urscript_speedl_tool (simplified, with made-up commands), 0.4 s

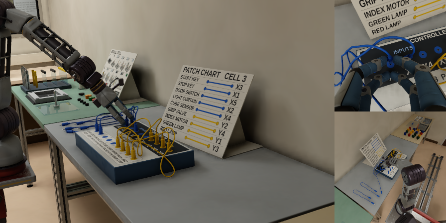R -183 415 1639, 57 81 12, 19 1 -98, 9, tips 18 -12 146, 18 12 147, -18 6 146, -18 -7 146. Base. Camera 510, -1 23 97, 100 6 0

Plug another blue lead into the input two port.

speedl(in_tool([-0.018, -0.001, 0.016, -0.01, 0.01, 0.00]), a=5)
rq_move(255)
set_thumb([0.000, 0.000, 0.000])
set_index([0.000, 0.000, 0.000])
set_middle([0.000, 0.000, 0.000])
set_ring([0.000, 0.000, 0.000])
set_base([0.000, 0.000, 0.000])
